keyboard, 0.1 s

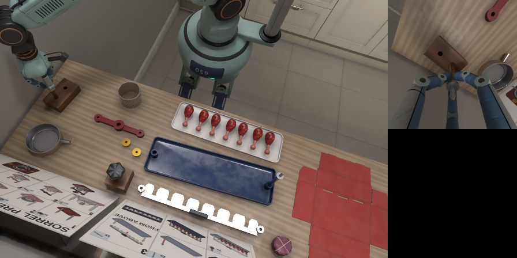R -422 799 551, 0 100 0, -25 0 -97, 6, tips 0 -11 145, 11 6 145, -9 5 145. Base. Camera 910, 8 89 45, 100 -9 0

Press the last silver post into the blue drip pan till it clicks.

> r11 z22 thumb 0 3 -4 index -3 -3 -5 middle 4 -3 -6
